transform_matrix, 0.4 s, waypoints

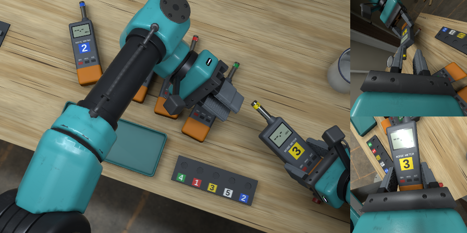R 602 -221 139, 38 54 -75, 81 -59 -2, 55. L 675 -66 189, -47 -82 -32, -31 49 -81, 25. Camera 491 11 920, 21 2 -98, 11 -99 0
right matrix: 0.451 0.806 0.383 0.602 0.598 -0.592 0.541 -0.221 0.663 -0.015 -0.749 0.139; gripper: 0.055
left matrix: -0.828 -0.307 -0.469 0.675 0.283 0.493 -0.823 -0.066 0.484 -0.814 -0.322 0.189; gripper: 0.025

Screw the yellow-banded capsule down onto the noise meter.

right matrix: 0.770 0.459 0.443 0.693 0.393 -0.888 0.237 -0.190 0.502 -0.009 -0.865 0.106; gripper: 0.045
left matrix: -0.955 -0.195 -0.223 0.626 0.011 0.730 -0.683 0.051 0.296 -0.655 -0.695 0.193
